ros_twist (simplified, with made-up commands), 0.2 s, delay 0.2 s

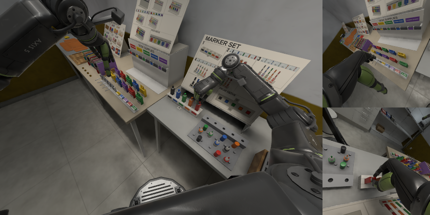R 451 -308 103, 1 0 -100, -9 100 0, 2, tips 15 34 124, 16 57 126, 6 45 63, -10 43 56, -22 42 51. L 555 98 300, 0 0 -100, -100 0 0, 96, tips 15 12 123, 21 -106 124, 4 -106 125, -13 -107 122, -28 -104 102. Base. Camera 99 -18 523, 64 -14 -75, -21 -98 0

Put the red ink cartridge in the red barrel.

right_twist: {linear: {x: 0.000, y: 0.000, z: 0.000}, angular: {x: 0.00, y: 0.00, z: 0.00}}
right_gripper: {position: 0.013}
right_thumb: {thumb_x: -0.001, thumb_y: -0.010, thumb_z: 0.001}
right_index: {index_x: 0.000, index_y: 0.014, index_z: 0.000}
right_middle: {middle_x: 0.000, middle_y: -0.005, middle_z: 0.023}
right_ring: {ring_x: 0.000, ring_y: -0.011, ring_z: 0.019}
right_little: {little_x: -0.001, little_y: -0.009, little_z: 0.016}
left_twist: {linear: {x: 0.000, y: 0.000, z: 0.000}, angular: {x: 0.00, y: 0.00, z: 0.00}}
left_gripper: {position: 0.096}
left_thumb: {thumb_x: 0.000, thumb_y: 0.000, thumb_z: 0.000}
left_index: {index_x: 0.000, index_y: 0.000, index_z: 0.000}
left_middle: {middle_x: 0.000, middle_y: 0.000, middle_z: 0.000}
left_ring: {ring_x: 0.000, ring_y: 0.000, ring_z: 0.000}
left_little: {little_x: 0.000, little_y: 0.000, little_z: 0.000}
cmd_vel: {linear: {x: 0.000, y: 0.000}, angular: {z: 0.00}}
